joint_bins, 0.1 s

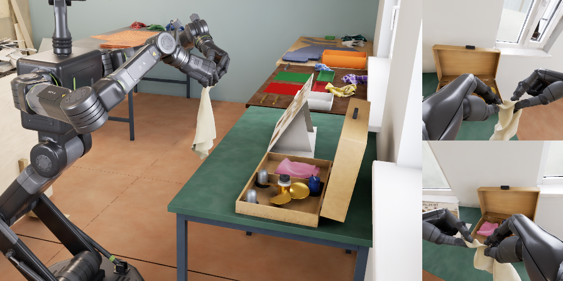R joints 95 33 -65 100 74 -66 85, 528 5 1189, 0 70 -71, 100 -1 -1, 0, tips 15 36 126, 25 50 126, 5 52 126, -10 43 56, -22 41 51. L joints 101 47 -73 103 87 -55 77, 527 70 1189, 0 -73 -68, -100 0 0, 0, tips 14 -43 125, 24 -50 125, 8 -50 126, -10 -43 56, -22 -42 51. Torso joints 283. Base. Camera 930 -1431 1556, -24 90 -36, 96 27 2

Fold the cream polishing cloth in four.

128 129 128 128 129 128 127 0 127 125 130 128 129 129 128 129 129 128 128 128 128 128 128 128 128 128 128 128 128 128 0 128 128 128 128 128 128 128 128 128 128 128 128 128 128 128 128 128 128 128
